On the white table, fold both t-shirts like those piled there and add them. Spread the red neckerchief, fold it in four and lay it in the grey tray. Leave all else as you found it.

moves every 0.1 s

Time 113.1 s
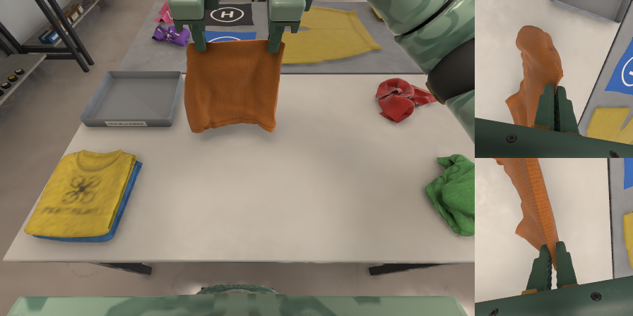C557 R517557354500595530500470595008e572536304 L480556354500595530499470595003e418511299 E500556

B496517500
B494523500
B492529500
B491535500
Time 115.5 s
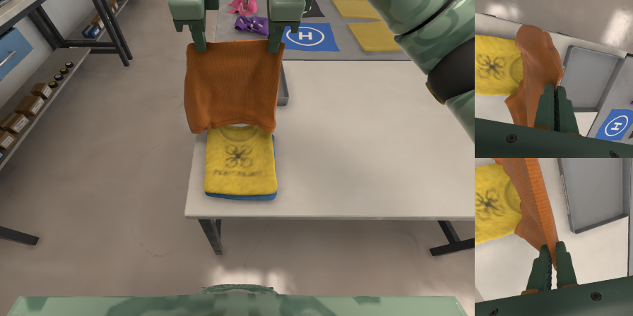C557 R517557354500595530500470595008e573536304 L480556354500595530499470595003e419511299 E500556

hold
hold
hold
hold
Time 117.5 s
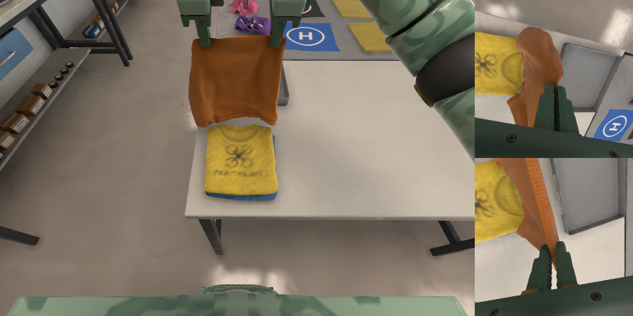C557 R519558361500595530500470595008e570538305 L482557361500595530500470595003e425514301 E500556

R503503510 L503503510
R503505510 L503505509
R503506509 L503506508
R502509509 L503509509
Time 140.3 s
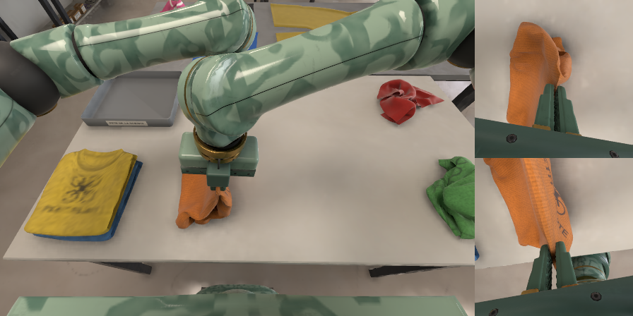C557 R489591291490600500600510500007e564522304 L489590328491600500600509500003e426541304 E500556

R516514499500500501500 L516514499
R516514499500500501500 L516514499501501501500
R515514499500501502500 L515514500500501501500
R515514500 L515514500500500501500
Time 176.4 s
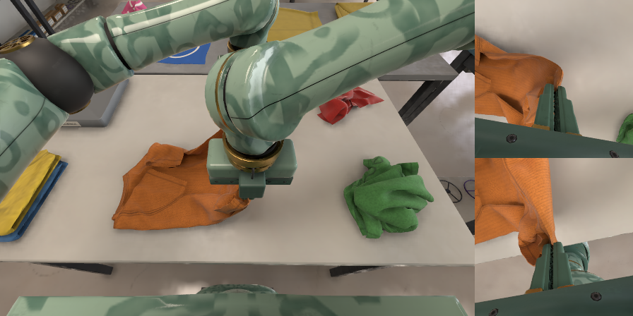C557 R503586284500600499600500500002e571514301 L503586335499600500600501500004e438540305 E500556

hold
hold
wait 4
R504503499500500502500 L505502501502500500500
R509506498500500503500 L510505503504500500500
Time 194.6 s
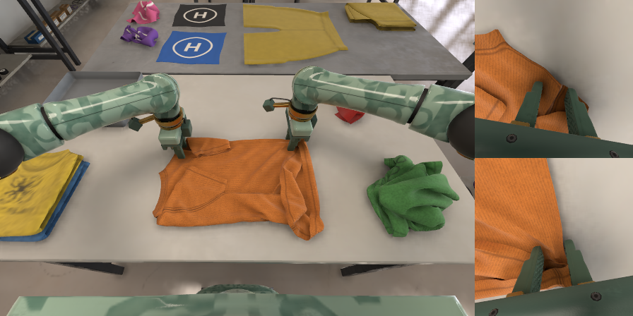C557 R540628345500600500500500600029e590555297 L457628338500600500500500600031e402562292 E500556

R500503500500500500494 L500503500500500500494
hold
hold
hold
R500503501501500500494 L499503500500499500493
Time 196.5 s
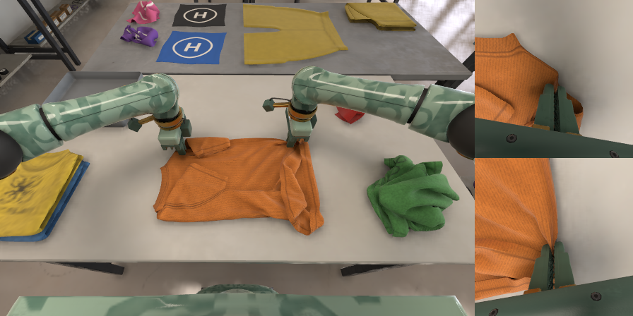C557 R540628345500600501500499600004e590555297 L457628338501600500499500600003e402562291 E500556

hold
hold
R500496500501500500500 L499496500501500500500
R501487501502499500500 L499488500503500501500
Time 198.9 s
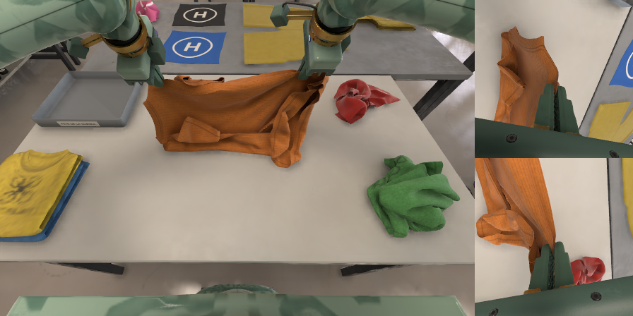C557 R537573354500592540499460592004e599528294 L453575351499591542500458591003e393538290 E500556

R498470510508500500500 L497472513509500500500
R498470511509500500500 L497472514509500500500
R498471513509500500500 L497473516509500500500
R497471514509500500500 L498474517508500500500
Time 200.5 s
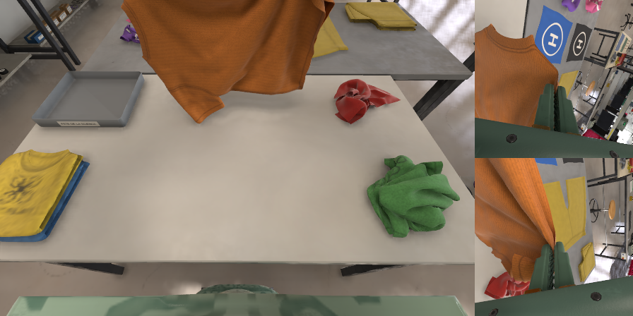C557 R533528379500564576499424564004e588516297 L449533379500563577500423563003e399528294 E500556

R498476513508500500500 L498477512507500500500
R498476512508500500500e494493500 L498477512507500500500
R498477511507500500500e493491500 L498478512507500500500
R498478511506500500500 L499480511507500500500
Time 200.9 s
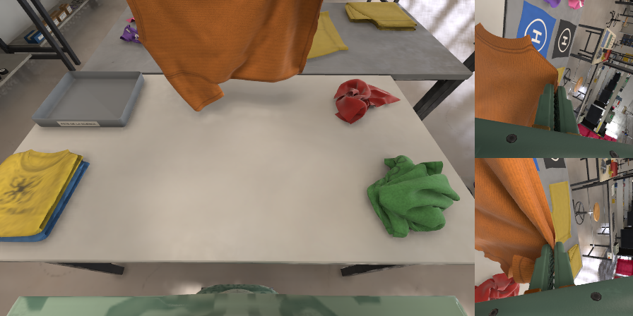C557 R532517386500556583499417556004e585512298 L448523385500555583501417555003e401526295 E500556

R498479511506500500500 L499480511506500500500
R498480511507500501500 L499480510506500500500
R498481510506500500500 L499481510506500500500
R499483508505500500500 L498483509505500500500
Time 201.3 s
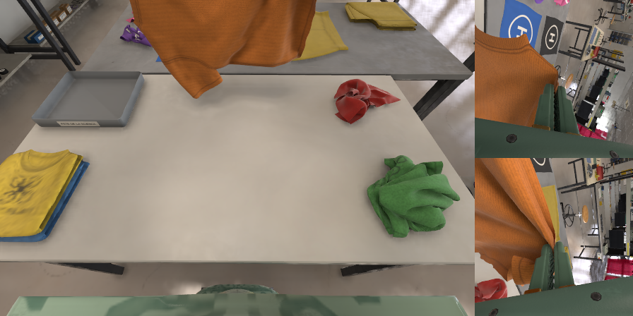C557 R531509390500549587499413549004e581511298 L448515390500549587500413549003e404524296 E500556

R499488505504500500500 L499489505
L500496501502500500500
hold
hold
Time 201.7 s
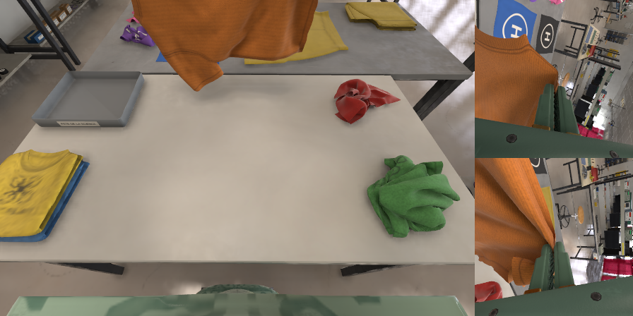C557 R531507391499547588500412547004e580510298 L448513391500547588501412547003e404523296 E500556

hold
L500499499
hold
R500499498 L500498498
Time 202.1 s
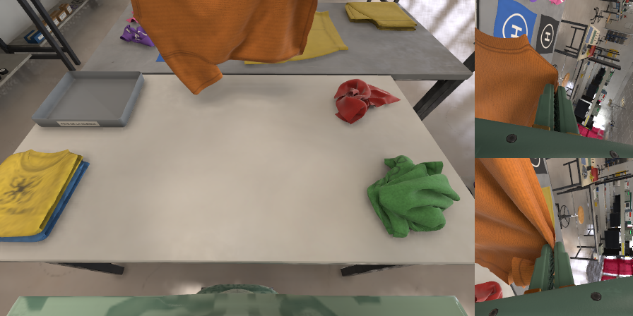C557 R531507391499547588500412547004e580510298 L448513391500547588501412547003e404523296 E500556

hold
L499499499
hold
hold
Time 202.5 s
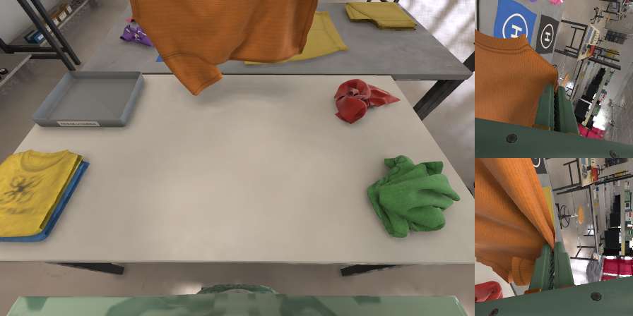C557 R531507391499547588500412547004e580510298 L447513391500547588501412547003e404523296 E500556

hold
E500489
E500464
E500433
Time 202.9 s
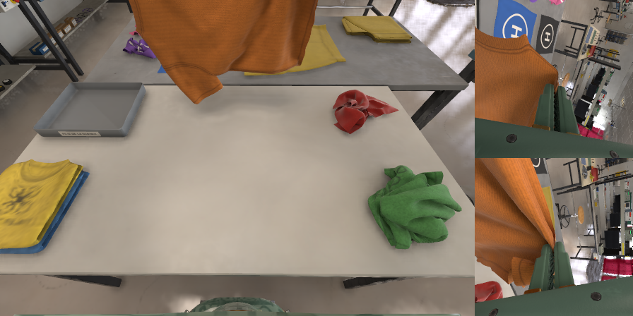C553 R531509390499547588500412547004e580512297 L447515390500547588501412547003e404525295 E500552

E500411
E500410
E500432
hold
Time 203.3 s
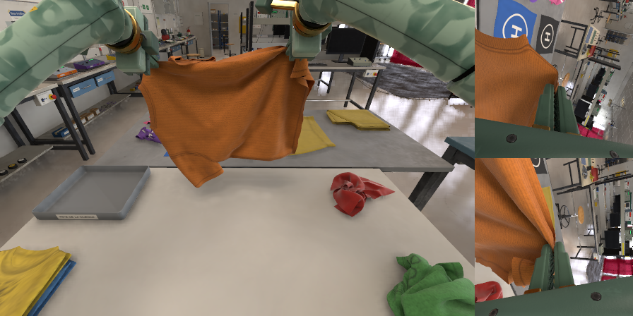C534 R531516387499547588500412547004e580519294 L447522386500547588500412547003e404532292 E500533

hold
hold
hold
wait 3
E500510
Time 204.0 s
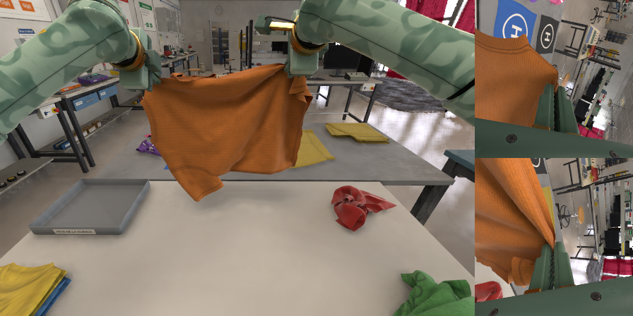C531 R531518387499547588500412547004e580521293 L447524386500547588501412547003e404534291 E500530

E500534
E500564
E500585
E500584
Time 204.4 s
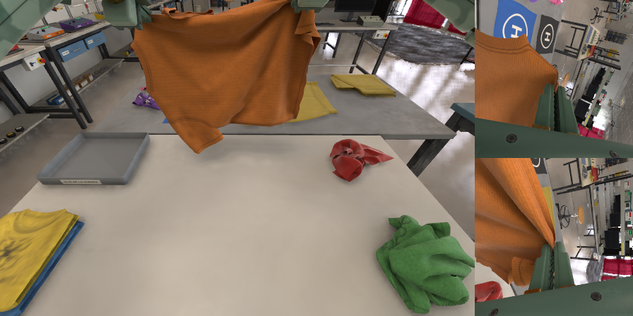C545 R531511389499547588500412547004e580514295 L447518388500547588501412547003e404528294 E500545

E500561
hold
hold
hold
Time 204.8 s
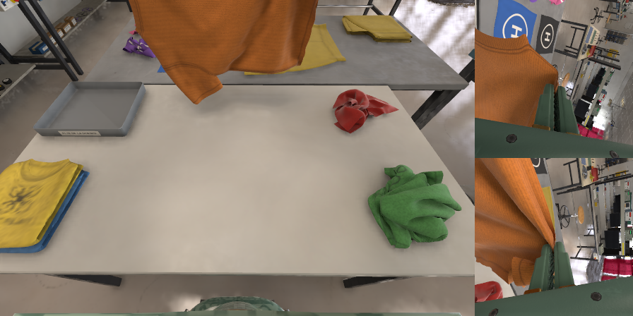C555 R531508391499547588500412547004e580511298 L447514390500547588501412547003e404524296 E500554

hold
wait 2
R501500510 L499499509
R502500519 L498499518
R502501522 L497500521500499500500
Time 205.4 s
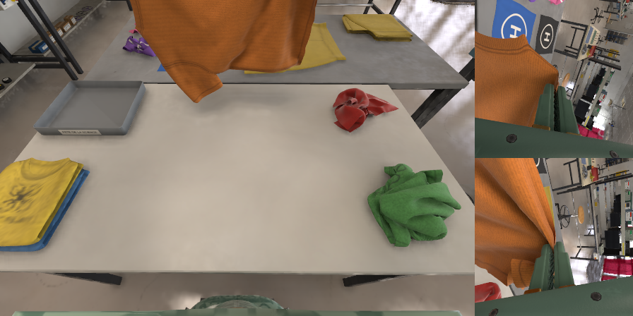C555 R531508395499547588500412547004e577511299 L447514394500547588501412547003e407524297 E500554

R502500519 L497501518
R501500512 L498500513
R501501506500500500500 L498500508
R501505500499500500500 L499503502500500499500
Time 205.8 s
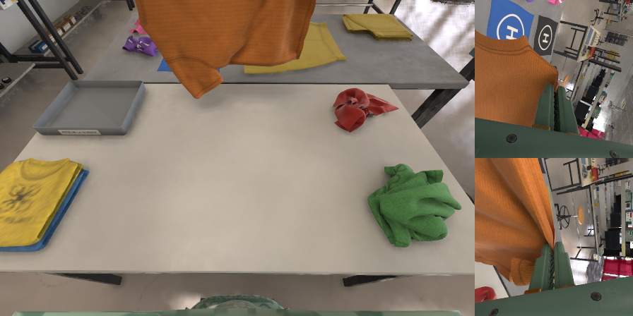C555 R532509400499547588500412547004e572512300 L446515400499547588500412547003e411523299 E500554

R501509494498500500500 L500507496498500499500
R500514488497500500500 L500511491498500500500
R501518484497500500500 L500515487497500500500
R501520483497500500500 L499519485497500500500
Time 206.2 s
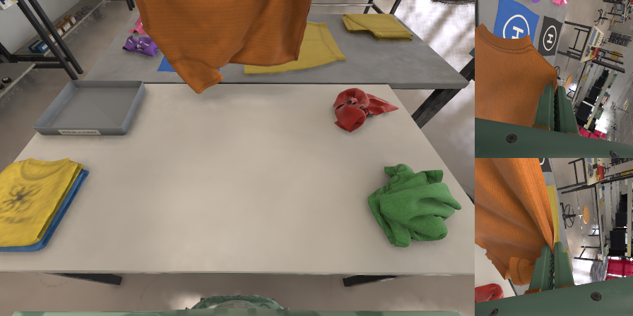C555 R532513398499550587500413550004e577514300 L446518398500549587500413549003e408525298 E500554

R501520483497500500500 L500519484497500500500
R500518483496500500500 L500519485496500500500
R501518484495500500500 L500517485496500500500
R501518484494500500500e510502497 L500517484495500500500
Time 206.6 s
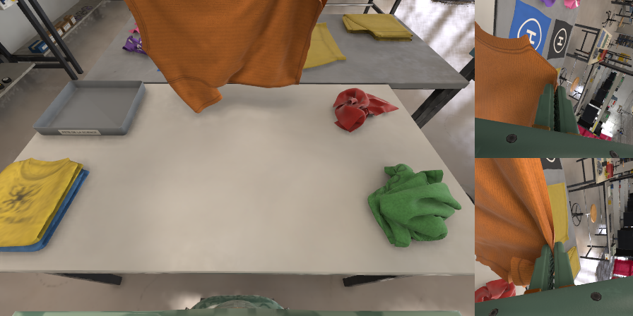C555 R532523390499555584500416555004e583517299 L446527391500554584499416554003e403529296 E500554

R500518483494500500500e509500497 L500517484495500501500
R500517482495500500500 L500516484495500501500
R500517482495500500500 L500516483495500500500
R501518482494500499500 L500516482494500500500
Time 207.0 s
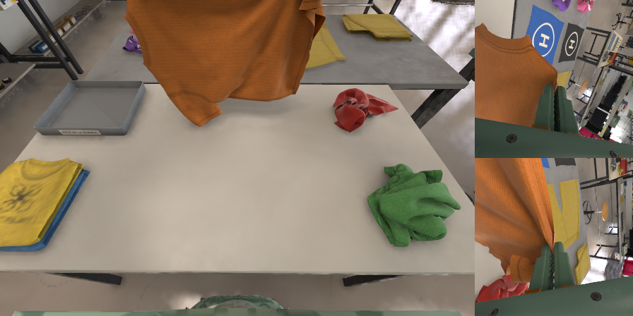C555 R532531383499561579500421561004e587519298 L446535385500560580500420560003e399532294 E500554

R501518481494500499500 L500516482494500500500
R500518480494500500500 L500517482494500500500
R500518480494501500500 L500517481495500500500
R500518481494500500500 L500517481494500500500
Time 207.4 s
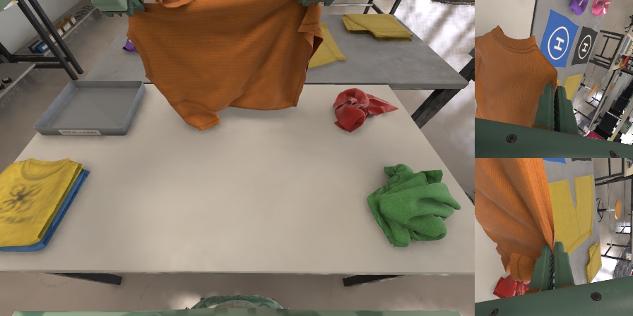C555 R532538375500567574500426567004e591520296 L446542377500566575500425566003e396534292 E500554

R500519481494500500500 L500517481494500500500
R500519480494500500500 L500517481494500500500
R500519479494500500500 L500517481494500500500
R500518479494500500500 L500517480494500500500
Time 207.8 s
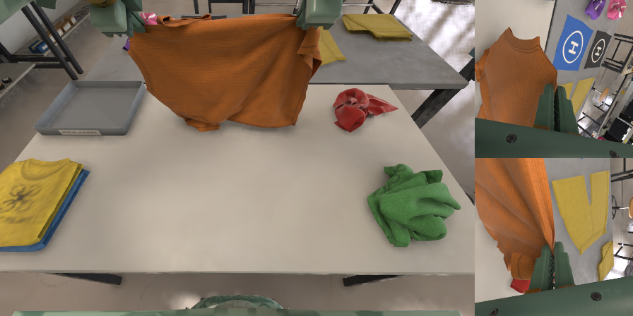C555 R532547367499573569500431573004e594522295 L446550369500572570500430572003e392536290 E500554

R501519480493500500500 L500517480494500500500
R501520480493500500500 L500518481494500500500
R500520480494500500500 L500519481494500500500
R500520480495500499500 L500519481494499500500
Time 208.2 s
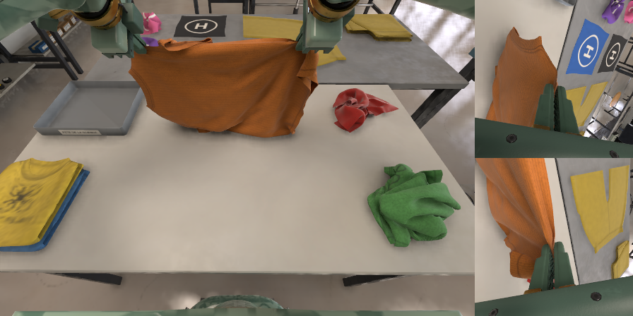C555 R532555359499578562500438578004e597523294 L446557361500577564499436577003e389537287 E500554

R500520480495500499500 L500518481494500500500
R501520480494500500500 L500518481495500500500
R500518481494500500500 L500518482495500500500
R500511487 L500511488
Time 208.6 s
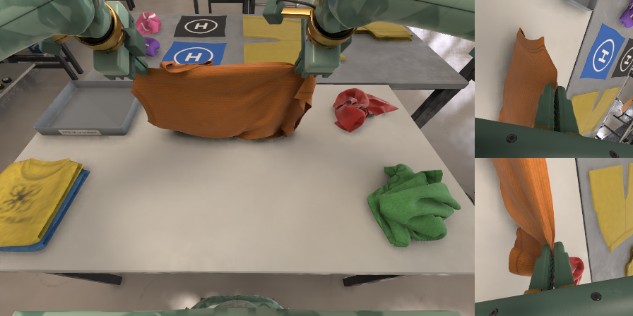C555 R532563351499583556499444583004e599525293 L446565354500581558499442581003e386539285 E500554

hold
hold
hold
hold
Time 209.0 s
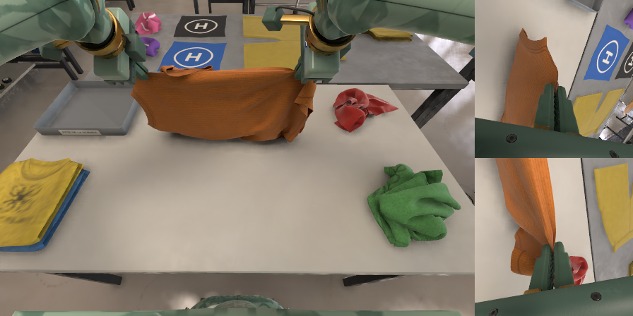C555 R532564349500583556499444583004e600525293 L446566353500582557499443582003e386539285 E500554

L500499499499500500500
R500502497499500500500 L500502497
R500510490497500500500 L500509491497500501500
R500517483496500500500 L500516484496500500500
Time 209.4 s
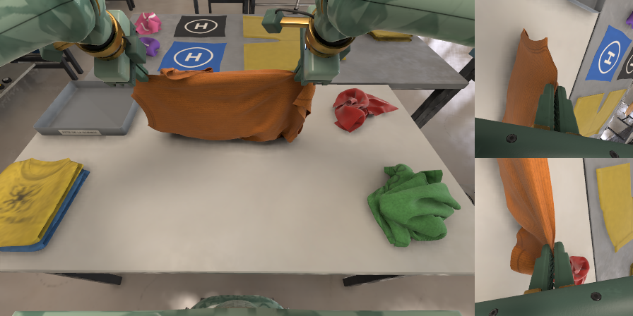C555 R532566348500584554499446584004e600526293 L446568351500583556499444583003e386540284 E500554

R501519480495500500500 L500519481495500500500
R501520479494500500500 L500519481494500500500
R500520480494500500500 L500518481494500500500
R500520480494500500500 L501519481495500500500
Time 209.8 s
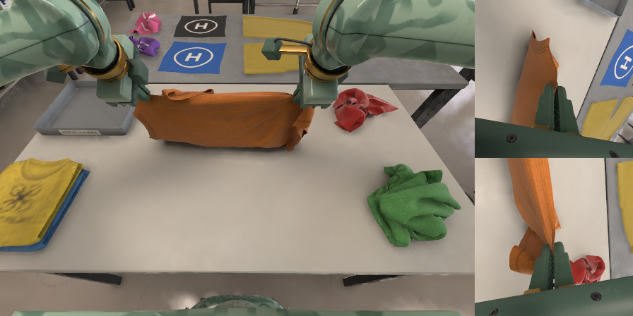C555 R532574340499588548499452588004e602528292 L446576343500587549499451587003e384542282 E500554

R500520480495500500500 L500519481495500500500
R500520480495501500500 L500518481495500500500
R500519480495500500500 L500518481494500500500
R500519480494500500500 L500518482494500500500
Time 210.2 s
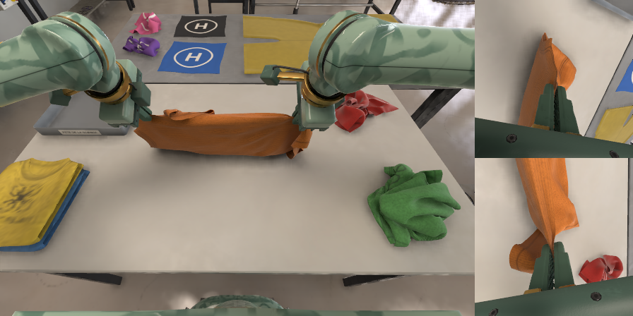C555 R532582333500590543500457590004e603531292 L446583337500590544499456590003e382544280 E500554

R501519481495500500500 L500518482495500500500
R500519481495500500500 L500518482495500500500
R500518481496500500500 L500518482496500500500
R500518481497500500500 L500517483496500500500
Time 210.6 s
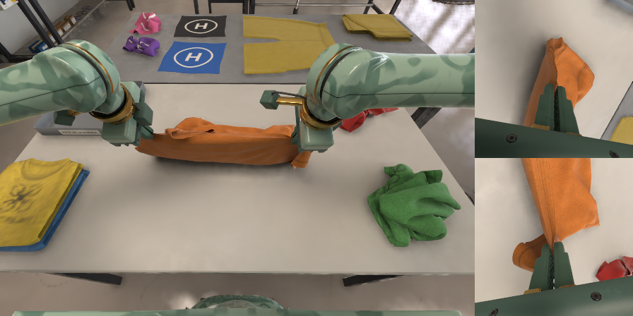C555 R532591324499593536500464593004e604534291 L446592328500593537499463593003e380547278 E500554

R500518482497500500500 L500517483497500500500
R501518483497500500500 L500516483497500501500
R501518483497500499500 L500517483497500501500
R500518483497500500500 L500516484497500500500
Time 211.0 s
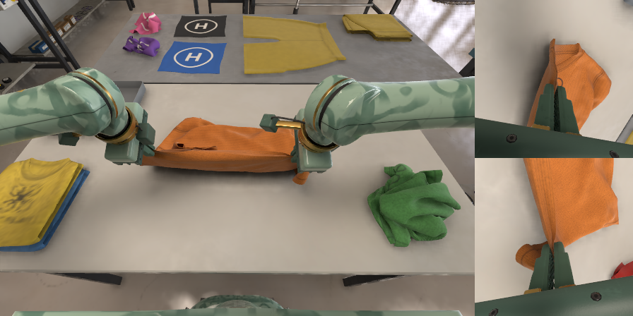C555 R533599316500595532500468595004e604538291 L446599321500594533500467594003e379549276 E500554

R500517483497500500500 L500516484497500500500
R500517483497500500500 L500516484497500500500
R500516483497500500500 L500516484497500500500
R500516484497500500500 L500515485497500500500
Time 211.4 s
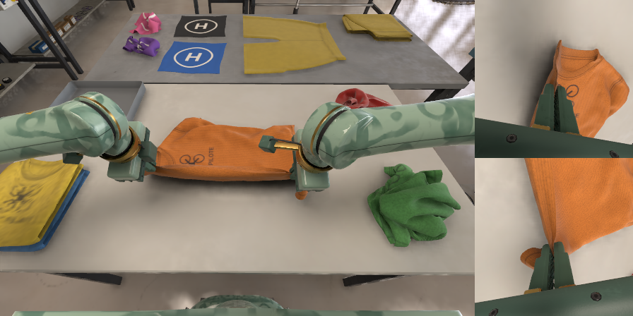C555 R532605310500596529500471596004e604543291 L447605316500595530500470595003e378552274 E500554

R500516484497500500500 L500515485497500500500
R500516484 L500515485497500500500
R500515484498500500500 L500514486
R500514485497500500500 L500514486498500500500
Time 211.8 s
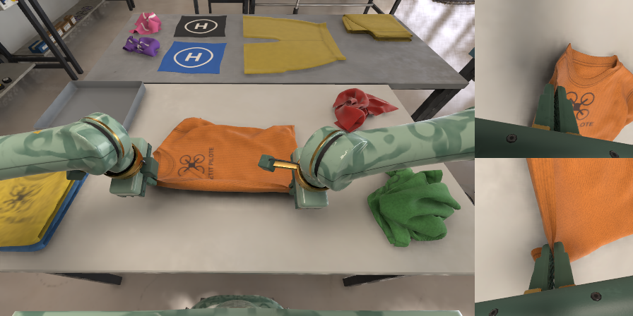C555 R532612304500597526500474597004e604547290 L447612309500596526500474596003e378555272 E500554

R500514486 L500514486498500500500
R501514486 L500513487498500500500
R501513486499500500500 L500513487498500500500
R500513486 L500513488
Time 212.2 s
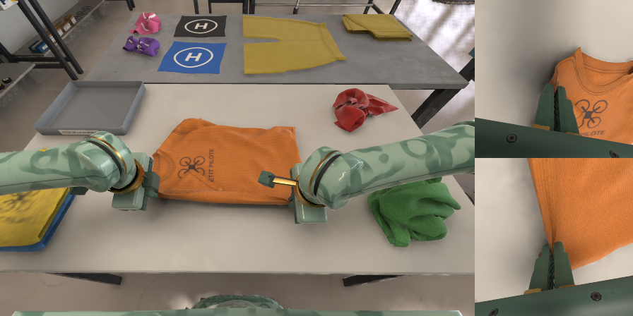C555 R533619297500597524499476597004e604551289 L447618303500597524499476597003e377558270 E500554

R500513486499500500500 L500513488
R500513487499500500500 L500512488499500500500
R500512488 L500511488
R500510489 L500510490
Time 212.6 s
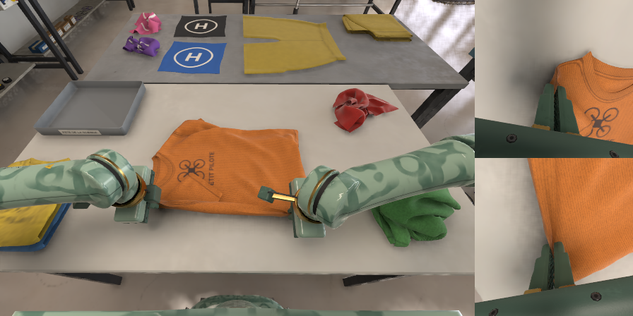C555 R533624292500597523500477597004e603556289 L447623299500597523499477597003e377561268 E500554

R500505494
hold
hold
R500500499
L499500499
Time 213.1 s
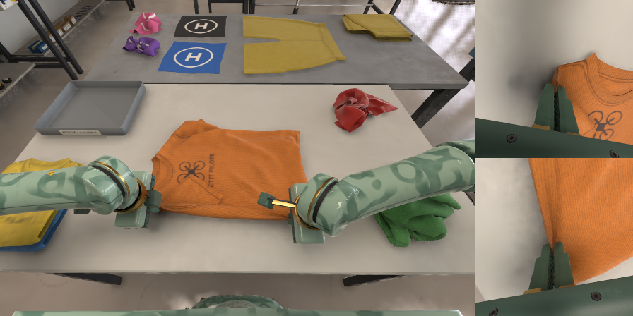C555 R532626290500597523500477597004e603557288 L447625297500597523499477597003e377562268 E500554

L499500500
hold
L500500500
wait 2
R501500500500500500518 L500500499500500500519
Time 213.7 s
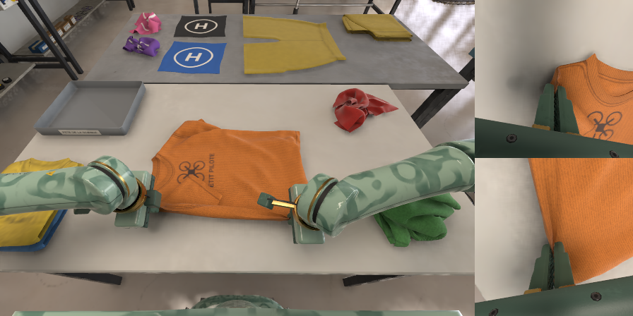C555 R532626290500597523500477597004e603557289 L447625297500597523499477597003e377562268 E500554

hold
hold
hold
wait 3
R499490499499500500504 L500492500499500500504
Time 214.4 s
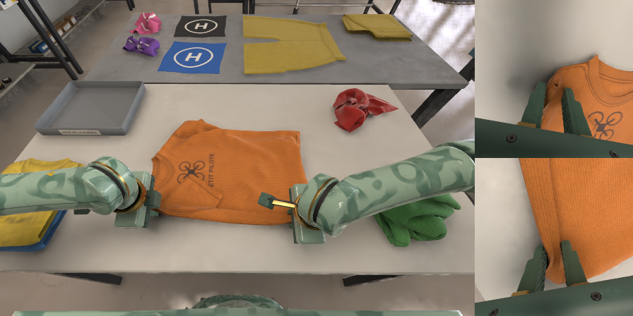C555 R533626290500597523500477597022e603557288 L446625297500597523499477597022e377562268 E500554

R499481499497500500509 L500484499498500500508
R499477498497500500500 L499480499497500500500
R500479499497500500503 L499481499496500500504
R500482500496500499500 L499483501496500500500
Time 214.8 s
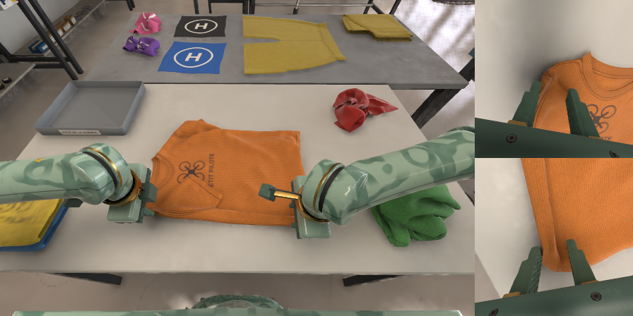C555 R532619290500598519500481598034e603551290 L446619297500598519499481598034e376558269 E500554

R501484503496500500503 L500485503496500500500
R502485508496500500500 L499486507496500500500
R504486513496500500503 L499486512496500500506
R505486520495500500500 L498486517496500500500
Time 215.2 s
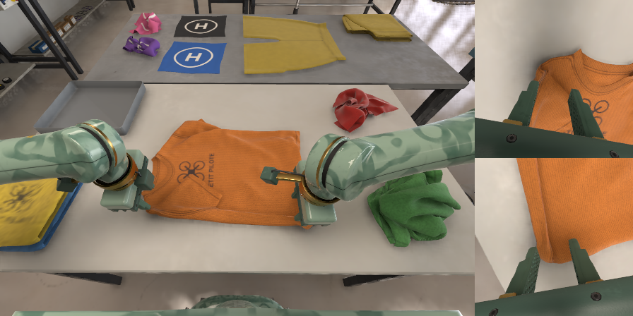C555 R533611293500599513500487599040e605545290 L446612300500599513499487599040e377554271 E500554

R506487525495500500503 L497487521496500500503
R507488530496500500500 L496488525495500500500
R508489532496500500504 L496489527495500500503
R509491533495500500500 L497490528495500500500
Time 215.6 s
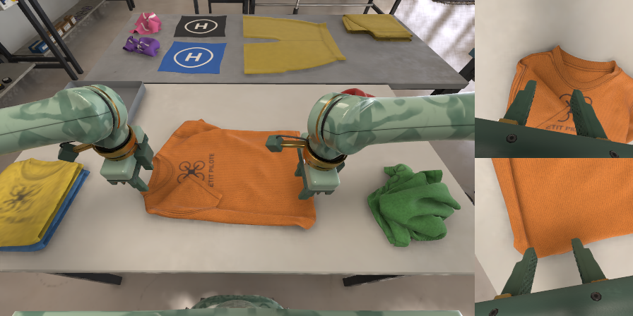C555 R536607303500600507500493600047e607541289 L444608309500600507500493600046e379550276 E500554

R509493533495500500500 L497492528496500500500
R508496531497500500500 L497495527497500500500
R507498529498500500500 L498498525498500500500
R507500527 L499500524
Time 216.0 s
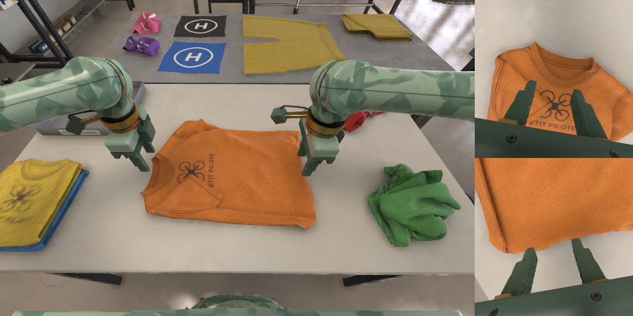C555 R540605318500600500499500600047e605540290 L443605322500600500500500600046e383549281 E500554

R506502527500500500503 L499502523500500500503
R506503526 L499503523
R506505526 L499505523
R506507525 L500506522
